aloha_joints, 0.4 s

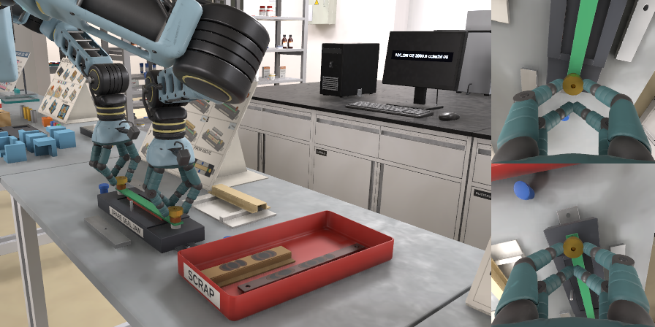R joints 61 40 -94 115 -120 80 90, 357 -106 918, 0 0 -100, -98 21 0, 22, tips 19 -18 130, 19 19 131, -19 6 126, -19 -5 126. L joints 86 41 -121 119 -111 62 -86, 350 138 917, 0 0 -100, -98 -18 0, 21, tips 19 19 130, 19 -19 131, -19 -5 126, -19 5 126. Torso joints 831. Base. Camera -53 -843 1232, 60 75 -27, 78 -62 0
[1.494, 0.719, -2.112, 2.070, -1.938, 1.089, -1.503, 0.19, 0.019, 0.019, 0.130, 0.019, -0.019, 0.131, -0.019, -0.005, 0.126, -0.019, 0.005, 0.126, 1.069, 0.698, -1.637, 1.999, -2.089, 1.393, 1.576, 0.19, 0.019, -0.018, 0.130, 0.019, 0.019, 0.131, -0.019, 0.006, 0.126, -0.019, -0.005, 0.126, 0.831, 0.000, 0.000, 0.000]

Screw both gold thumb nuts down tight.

[1.587, 0.624, -2.194, 1.992, -1.836, 1.012, -2.699, 0.05, 0.019, -0.004, 0.120, 0.019, 0.016, 0.112, -0.019, 0.011, 0.116, -0.019, -0.011, 0.116, 0.935, 0.731, -1.474, 1.977, -2.139, 1.458, 2.644, 0.06, 0.019, 0.002, 0.121, 0.018, -0.013, 0.114, -0.019, -0.010, 0.117, -0.019, 0.011, 0.116, 0.831, 0.000, 0.000, 0.000]
